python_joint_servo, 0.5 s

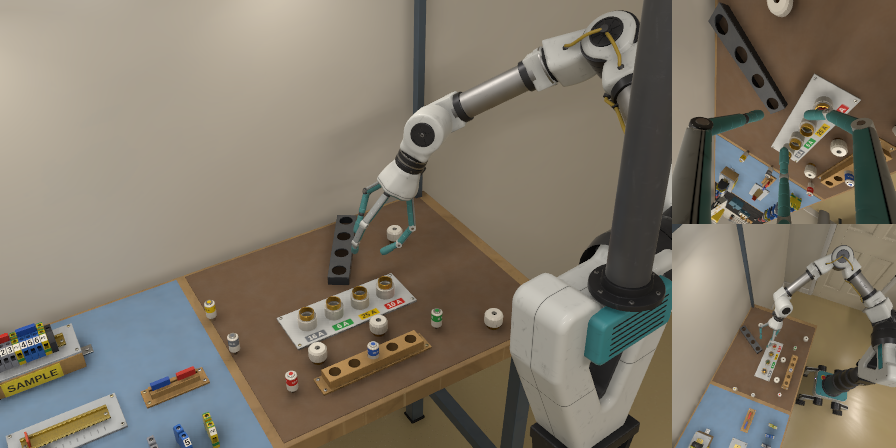R joints -58 148 38 92 -50 33 41, 630 -56 118, 23 36 -90, -97 19 -17, 70, tips 0 -41 199, 36 21 199, -36 21 199. Torso joints 324. Base. Camera -414 662 1090, 69 -43 -59, -56 -83 -5
arm.servo_j([-1.006, 2.580, 0.665, 1.613, -0.868, 0.579, 0.708])
arm.gripper.move(0.070)
arm.move_thumb(0.000, -0.041, 0.199)
arm.move_index(0.036, 0.021, 0.199)
arm.move_middle(-0.036, 0.021, 0.199)
torso.move(0.324)
base.move(0.000, 0.000, 0.000)

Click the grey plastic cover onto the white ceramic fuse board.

arm.servo_j([-1.178, 2.579, 1.243, 1.617, -1.665, 1.133, 1.546])
arm.move_index(0.035, 0.020, 0.199)
arm.move_middle(-0.035, 0.020, 0.199)
torso.move(0.271)
